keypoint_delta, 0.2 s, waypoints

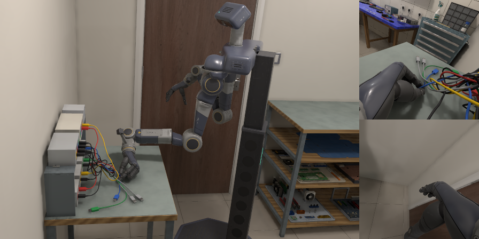R 33 700 2129, 0 100 0, -95 0 30, 96, tips 15 -12 123, 21 106 124, 4 106 125, -13 107 122, -28 104 102. L -193 813 1361, -46 58 -67, -83 0 56, 0, tips 15 -42 125, 19 -51 126, 6 -44 68, -10 -40 60, -21 -40 54. Base. Camera 834, 3 36 93, 100 -8 0

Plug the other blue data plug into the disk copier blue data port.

R500500500500500500500500500 L500503515504499497504499498t501489496i501511496m500500497r500499497l500500498 B500500500
